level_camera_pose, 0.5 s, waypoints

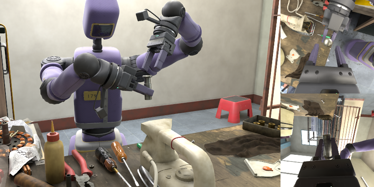R 19 182 780, 85 43 30, -41 19 89, 20. L 33 114 803, -35 82 -45, -59 18 79, 45. Camera 339, 0 23 97, 100 -1 0
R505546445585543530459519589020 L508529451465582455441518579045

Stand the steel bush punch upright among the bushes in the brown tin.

R505546445585543530459519589010 L505536447466582455440518578045
